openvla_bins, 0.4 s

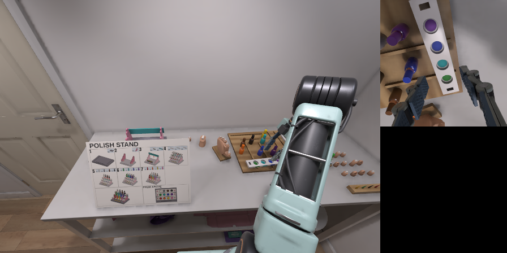R 412 130 773, -27 76 59, 14 64 -76, 58. Base. Head -2 40. Camera 713, 0 -76 -65

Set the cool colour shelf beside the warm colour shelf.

128 141 140 128 128 128 107 128 128 128 128 128
